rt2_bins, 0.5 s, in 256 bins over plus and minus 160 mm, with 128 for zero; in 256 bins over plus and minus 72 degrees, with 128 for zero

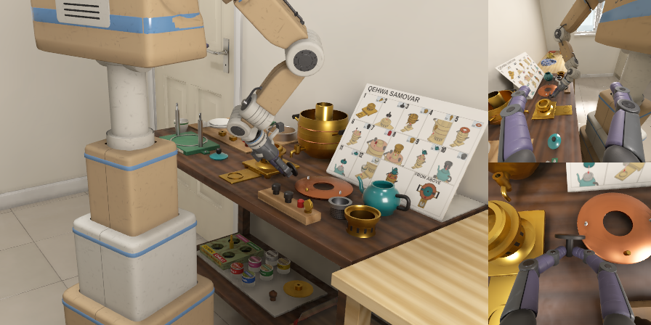R 331 -286 816, 62 -22 -75, -40 -92 -6, 7, tips 0 -13 146, 0 11 146. L 327 94 1144, -33 -93 -15, -94 34 1, 126, tips 0 75 146, 0 -74 147. Base. Camera -952 -1074 1392, 76 55 -34, 59 -81 1

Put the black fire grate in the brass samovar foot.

0 132 135 165 187 119 99 255 128 135 124 128 119 122 128 128 128 128 128 128 0 128 128 128 128 128 128 128 128 128
